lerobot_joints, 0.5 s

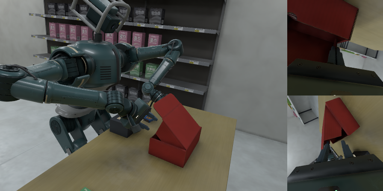R joints 106 73 -117 123 -61 28 64, 433 -159 166, 33 75 -58, -43 -42 -80, 40. L joints 110 17 -136 129 -158 84 141, 471 95 116, 88 1 -47, -6 99 -9, 2. Torso joints 315. Base. Camera 710 -808 534, -41 84 -34, 88 47 9
{"right_j1.pos": 106.3, "right_j2.pos": 73.3, "right_j3.pos": -117.3, "right_j4.pos": 122.7, "right_j5.pos": -60.6, "right_j6.pos": 27.8, "right_j7.pos": 63.7, "right_grip.pos": 36, "left_j1.pos": 109.7, "left_j2.pos": 17.5, "left_j3.pos": -135.8, "left_j4.pos": 129.4, "left_j5.pos": -157.8, "left_j6.pos": 83.8, "left_j7.pos": 141.2, "left_grip.pos": 2, "t1.pos": 314.9, "forward.pos": 0.0, "left.pos": 0.0, "turn_left.pos": 0.0}

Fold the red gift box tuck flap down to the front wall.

{"right_j1.pos": 88.8, "right_j2.pos": 73.6, "right_j3.pos": -102.7, "right_j4.pos": 112.3, "right_j5.pos": -20.9, "right_j6.pos": 36.6, "right_j7.pos": 34.1, "right_grip.pos": 36, "left_j1.pos": 109.5, "left_j2.pos": 17.3, "left_j3.pos": -135.9, "left_j4.pos": 129.3, "left_j5.pos": -158.0, "left_j6.pos": 84.4, "left_j7.pos": 141.5, "left_grip.pos": 0, "t1.pos": 315.0, "forward.pos": 0.0, "left.pos": 0.0, "turn_left.pos": 0.0}
